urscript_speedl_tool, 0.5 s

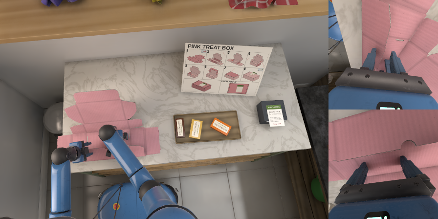R -257 1276 261, -1 99 11, -100 0 -8, 93. L -387 1236 195, 21 93 29, -18 -25 95, 40. Base. Camera 1292, 0 95 31, 100 0 0

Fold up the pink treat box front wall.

speedl(in_tool([0.000, 0.000, 0.000, 0.00, 0.00, 0.00]), a=5) # right
rq_move(1) # right
speedl(in_tool([0.014, 0.006, 0.049, 0.09, 0.00, 0.00]), a=5) # left
rq_move(147) # left
set_base([-0.001, 0.000, 0.001])
